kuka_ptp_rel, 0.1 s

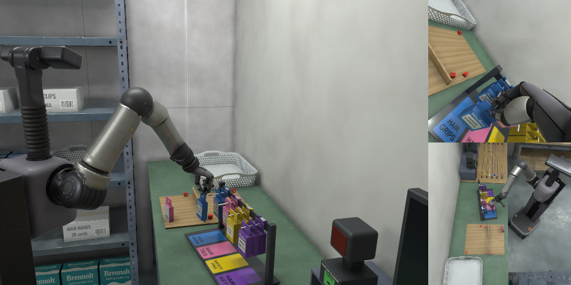R joints 155 16 1 112 -83 -29 96, 519 -254 205, 0 0 -100, 82 -57 0, 0, tips 13 33 104, 20 44 105, 5 44 105, -8 35 48. Torso joints 821. Base. Camera -495 -945 721, 82 52 -26, 54 -84 1

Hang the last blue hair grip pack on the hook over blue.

; hold
